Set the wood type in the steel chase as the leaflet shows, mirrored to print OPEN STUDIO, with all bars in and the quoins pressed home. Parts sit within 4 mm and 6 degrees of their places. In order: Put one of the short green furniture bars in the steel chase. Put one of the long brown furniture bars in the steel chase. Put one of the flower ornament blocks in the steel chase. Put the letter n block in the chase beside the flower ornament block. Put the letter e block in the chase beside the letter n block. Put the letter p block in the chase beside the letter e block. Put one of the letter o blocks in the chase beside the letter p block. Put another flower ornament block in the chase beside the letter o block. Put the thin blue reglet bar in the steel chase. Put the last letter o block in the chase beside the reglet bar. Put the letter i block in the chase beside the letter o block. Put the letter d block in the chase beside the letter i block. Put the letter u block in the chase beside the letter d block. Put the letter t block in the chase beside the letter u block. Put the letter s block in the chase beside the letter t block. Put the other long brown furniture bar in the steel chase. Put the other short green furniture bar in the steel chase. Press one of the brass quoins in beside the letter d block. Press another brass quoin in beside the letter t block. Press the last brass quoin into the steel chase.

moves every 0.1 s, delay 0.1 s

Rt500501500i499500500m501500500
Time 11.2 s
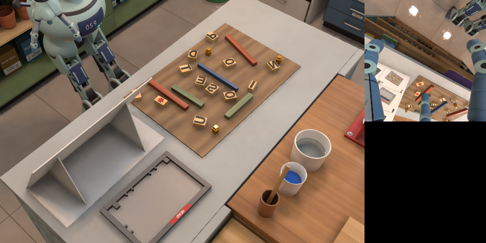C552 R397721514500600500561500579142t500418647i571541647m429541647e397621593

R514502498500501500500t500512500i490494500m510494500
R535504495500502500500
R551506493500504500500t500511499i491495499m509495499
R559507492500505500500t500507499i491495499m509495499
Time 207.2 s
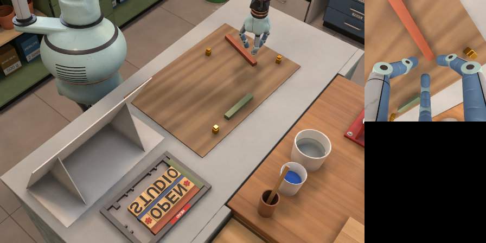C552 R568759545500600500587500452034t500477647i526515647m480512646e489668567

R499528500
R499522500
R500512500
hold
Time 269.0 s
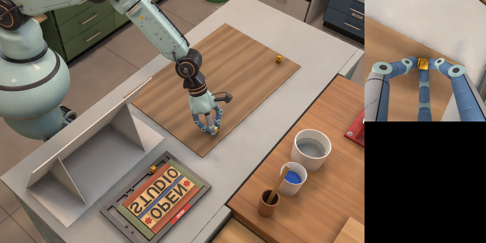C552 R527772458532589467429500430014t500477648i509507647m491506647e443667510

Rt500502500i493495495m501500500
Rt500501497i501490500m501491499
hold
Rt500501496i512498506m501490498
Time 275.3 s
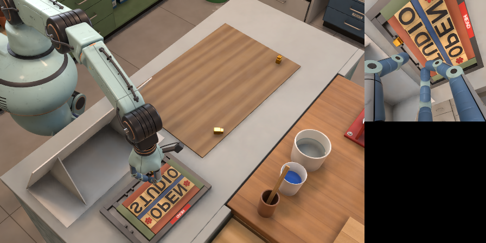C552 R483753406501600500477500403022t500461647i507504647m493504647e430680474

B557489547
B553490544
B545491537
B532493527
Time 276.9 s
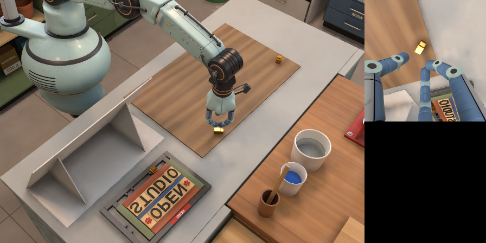C552 R532759456500600500496500400022t500461647i507504647m493504647e466684511

hold
hold
hold
hold
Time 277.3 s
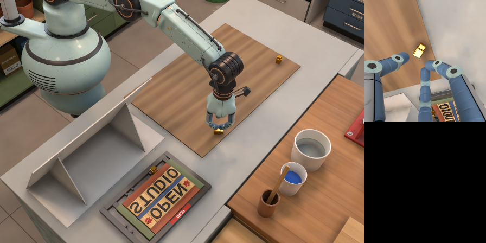C552 R532761455500600500497500400022t500461647i507504647m493504647e467684511

R500500499
hold
R499501499
hold
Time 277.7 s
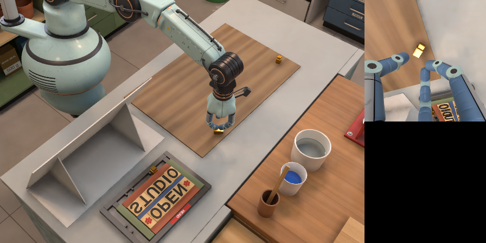C552 R532761455500600500497500400022t500461647i507504647m493504647e467685511

R500500500
hold
hold
R500499501
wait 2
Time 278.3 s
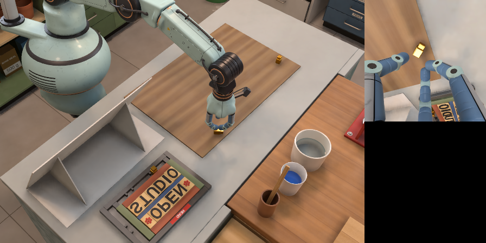C552 R532761455500600500497500400022t500461647i507504647m493504647e467684511

hold
R500513500
R500525500500500501500
R500527500
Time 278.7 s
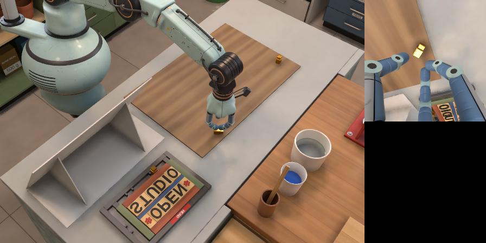C552 R532763455500600500496500400022t500461647i507504647m493504647e467685511

R500522501
R500512504
R500504506
hold
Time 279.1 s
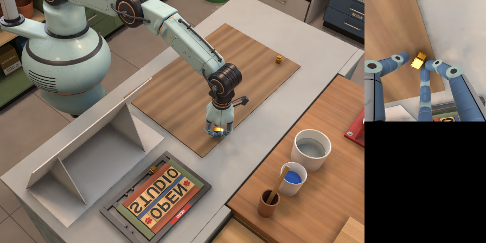C552 R532772456499600500496500400022t500461647i507504647m493504647e468689511

hold
hold
Rt500510500
R500500501t500515500
hold
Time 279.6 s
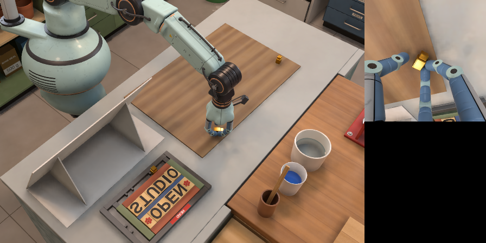C552 R532772457499600500496500400021t500462647i507504647m493504647e468688511

hold
Rt500505499
Rt500506498i499498499m501498498
Rt500508497
Rt500508497i498496498m502496497
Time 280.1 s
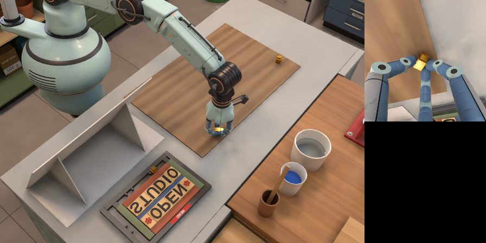C552 R532772457499600500496500400013t500474647i507505647m493505647e468688512

Rt500509496i498495497
Rt500509496i498494497m502494497
hold
hold
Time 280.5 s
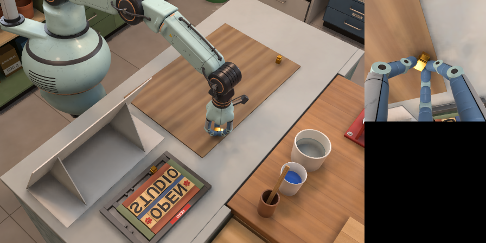C552 R532772457499600500496500400012t500475646i507505646m493505646e468688511

R497482503500503500500
R493466506500508500500
R487469510500520500500
R484482512500532500500
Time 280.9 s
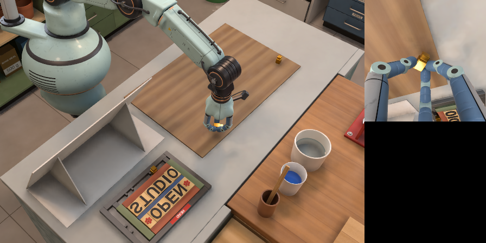C552 R530765458500600500491500400012t500475646i507505646m493505646e467681513

R484491512500538500500
R485495512500539500500
R485497511500538500500
R485498511500539500500
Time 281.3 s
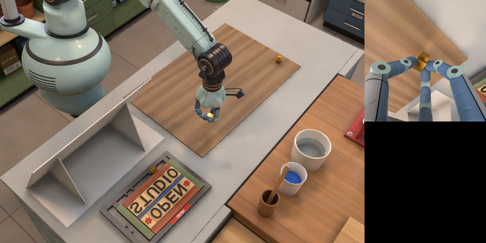C552 R524760463500600500442500419012t500475646i507505646m493505646e463667518

R485499512500539500500
R485500512500539501500
R484502513500539501500
R482504514500537500500
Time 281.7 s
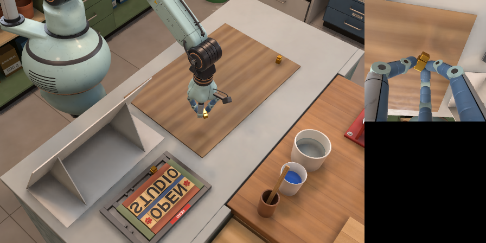C552 R517759468500600500406500465012t500475646i507505646m493505646e460658521

R482510514500526500500
R484514513500515500500
R491510508500506500500
hold
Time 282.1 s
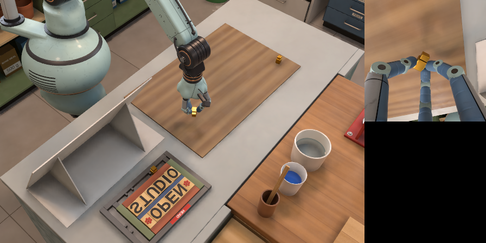C552 R509764474500600500400500506012t500475646i507505646m493505646e458653524

hold
hold
R499509500
R499516500501499501500
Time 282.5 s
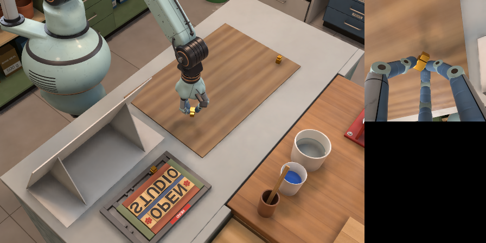C552 R509765475500600500400500507012t500475646i507505646m493505646e457653525

R500516500
R500513500
R500508500499500499500
R500504500
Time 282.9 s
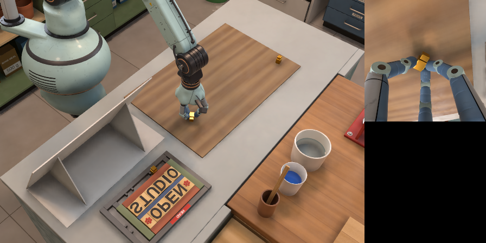C552 R508772475499600501400499506012t500475646i507505646m493505646e459656523

hold
hold
hold
R500500500t500481500i500498501m501499502
Rt500483499m501498502
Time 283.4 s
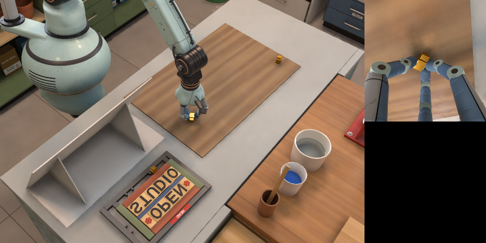C552 R508772475500600500400500506012t500475646i507505646m493505646e460657523

Rt500483499i499498501m502497502
Ri499500500m501500500
Rt500500501
Rt500503501i499501499m500501498
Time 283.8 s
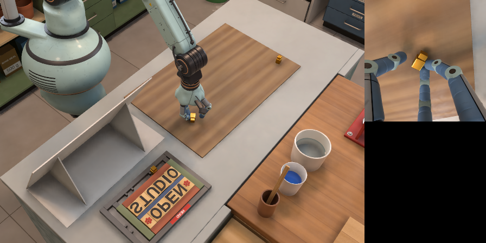C552 R508772475500600500400500506024t500456645i508503648m493503648e460657523

Rt500504501
hold
hold
R497500500
R495499500
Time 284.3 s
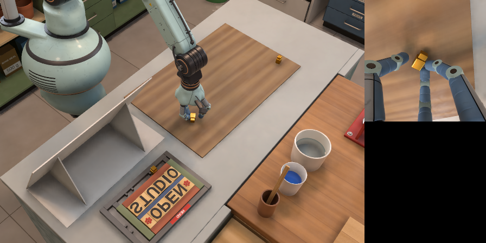C552 R508772475500600500400500506021t500460647i507504647m492504647e460657523

R496491500
R498482500
R500475500500495500500
R502472500499489500500
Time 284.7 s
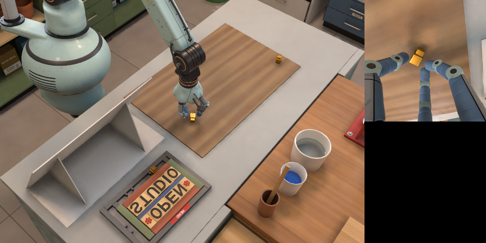C552 R507768475500600500400500506021t500460647i507504647m492504647e458654524

R502480500498478500500
R502490500498467500500
R501495500499463501500
R501496499501462501500
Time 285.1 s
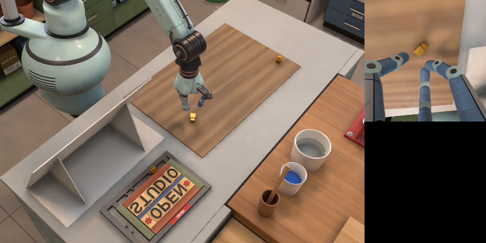C552 R508760475501600497404500474021t500460647i507504647m492504647e455649527

R501497499502461501500
R502498499502461501500
R502498500502461501500
R502498500501461501500
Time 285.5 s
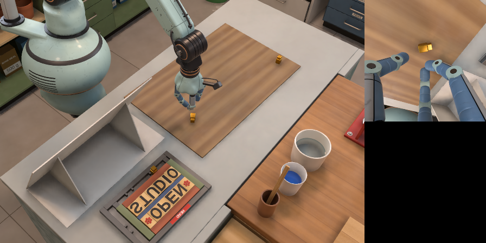C552 R508758475500600499434500425021t500460647i507504647m492504647e455649526

R502498499500461500500
R502498500500462500500
R503498500500461500500
R503498500500462500500
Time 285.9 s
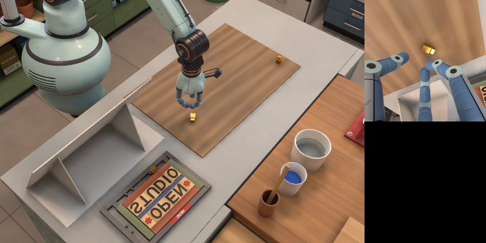C552 R509757475500600500487500401021t500460647i507504647m492504647e456650526

R503499499500462500500
R503499499500462500500
R502500499502461498500
R502501499505462494500
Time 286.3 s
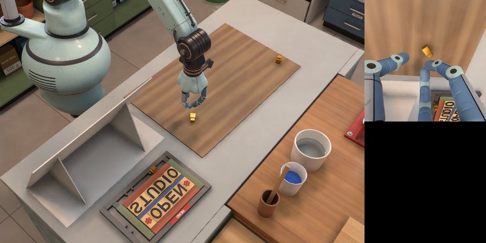C552 R510757474500600500544499410021t500460647i507504647m492504647e456650526

R502501498510462491500
R503502497515462489500
R504503496520462489500
R505504496523463490500
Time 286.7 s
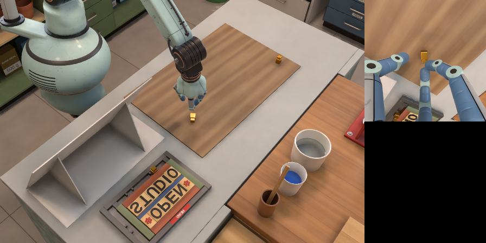C552 R512757474509598516586501449022t500460647i507504647m492504647e455654520

R506510497521471493500
R507515497516480496500
R505510499509491498500
R501504501503497499500
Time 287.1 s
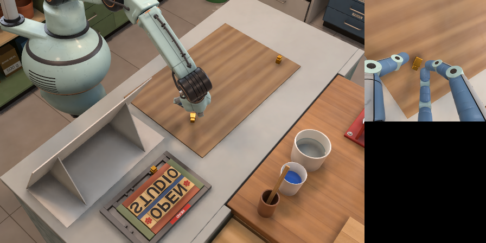C552 R514760474504588547600500491022t500460647i507504647m492504647e458675506

hold
hold
Rt500506500
hold
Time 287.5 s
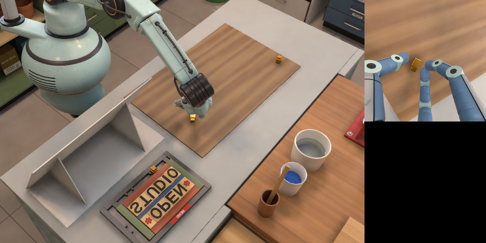C552 R514761474504587549600499494022t500460647i507504647m492504647e458678505

hold
hold
hold
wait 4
R502513498501500501500
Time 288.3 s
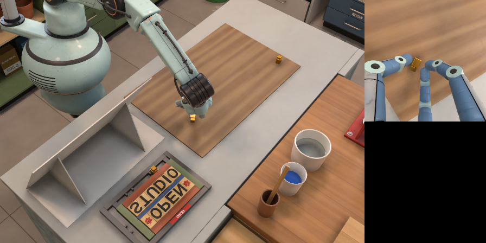C552 R514761474504587549600499493018t500466647i507504647m492504647e458678505

R504525497
R503528498
R501521500
R500512501
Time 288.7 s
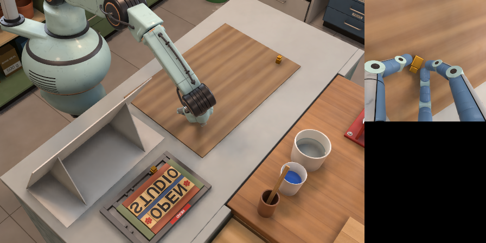C552 R515770473503586550600501494018t500466647i507504647m492504647e460686503

R500504500
hold
hold
Rt500510500
Rt500511500
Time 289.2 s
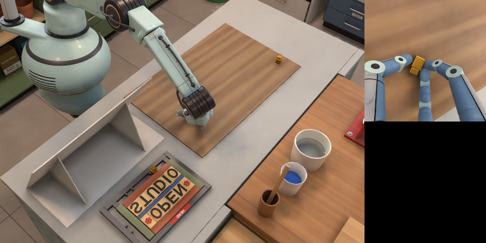C552 R515772473503586550600500493017t500467647i507504647m492504647e460687502

hold
Rt500510499
Rt500512498m501499500
Rt500514497i499497499m502497500
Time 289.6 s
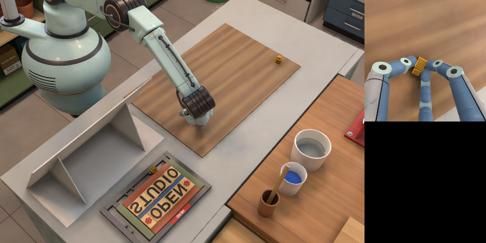C552 R515772473503586550600500493013t500475648i507506647m492506647e460687502

Rt500514495i499494498m503495499
Rt500513494i499491497m503492497
Rt500512492i498489495m503489495
hold
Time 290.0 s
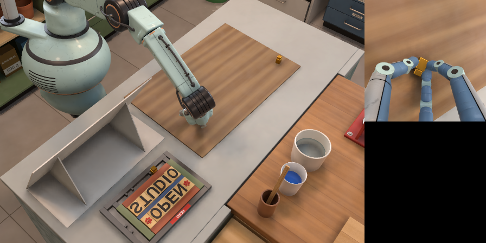C552 R515772473503587550600500493012t500478648i508507647m493507648e460687502

hold
hold
R497496503491499500500
R495491507482499501500
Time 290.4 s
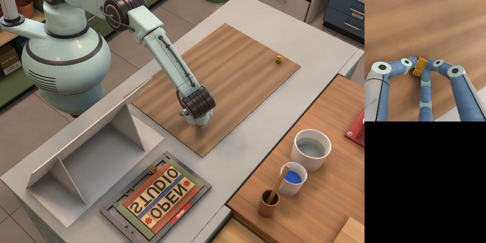C552 R515773473503587549600500493012t500476646i508505646m494505646e460687502

R496488509479499501500
R499489507478500502500
R500493505478500502500
R501497506478500502500
